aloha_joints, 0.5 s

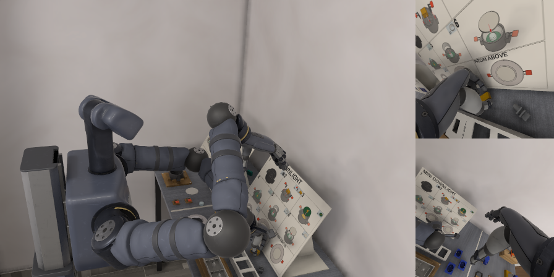R joints 126 43 -75 109 -94 97 -118, 475 -145 448, 15 1 -99, 99 6 15, 96, tips 15 -12 123, 21 106 124, 4 106 125, -13 107 122, -28 104 102. L joints 82 6 -101 83 50 -94 116, 570 -6 20, 0 0 -100, -83 -56 0, 13, tips 15 -27 124, 15 -66 125, 7 -43 74, -10 -40 66, -21 -39 60. Torso joints 611. Base. Camera 31 -1053 1006, 27 86 -43, 96 -28 4
[1.433, 0.105, -1.755, 1.456, 0.865, -1.635, 2.017, 0.13, 0.015, -0.027, 0.124, 0.015, -0.066, 0.125, 0.007, -0.043, 0.074, -0.010, -0.040, 0.066, -0.021, -0.039, 0.060, 2.191, 0.752, -1.317, 1.903, -1.634, 1.696, -2.055, 1.00, 0.015, -0.012, 0.123, 0.021, 0.106, 0.124, 0.004, 0.106, 0.125, -0.013, 0.107, 0.122, -0.028, 0.104, 0.102, 0.611, 0.000, 0.000, 0.000]

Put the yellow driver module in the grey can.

[1.429, 0.105, -1.757, 1.454, 0.861, -1.631, 2.019, 0.13, 0.015, -0.029, 0.124, 0.015, -0.066, 0.126, 0.006, -0.043, 0.074, -0.010, -0.040, 0.066, -0.021, -0.039, 0.060, 2.191, 0.752, -1.317, 1.902, -1.634, 1.696, -2.055, 1.00, 0.015, -0.012, 0.123, 0.021, 0.106, 0.124, 0.004, 0.106, 0.125, -0.013, 0.107, 0.122, -0.028, 0.104, 0.102, 0.611, 0.000, 0.000, 0.001]
